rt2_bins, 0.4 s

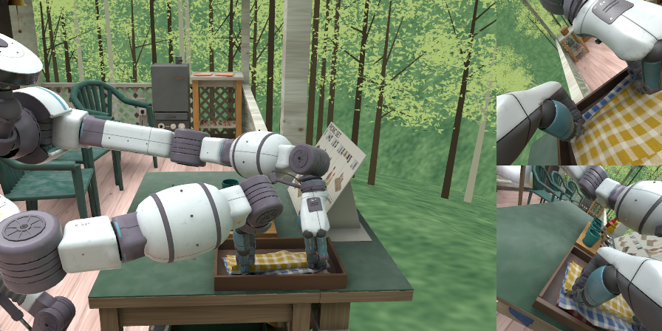R 834 -19 41, -2 1 -100, -32 95 2, 0, tips 20 47 154, 30 63 155, 5 59 154. L 998 41 46, 8 5 -100, -32 95 2, 0, tips 19 -51 154, 27 -67 156, 6 -64 154. Base. Camera 1104 -1004 633, -24 92 -31, 97 26 1

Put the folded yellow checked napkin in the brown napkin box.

0 128 127 127 128 128 128 254 128 128 128 128 128 128 128 128 128 128 128 127 128 128 128 254 128 128 128 128 128 128 128 128 128 128 128 128
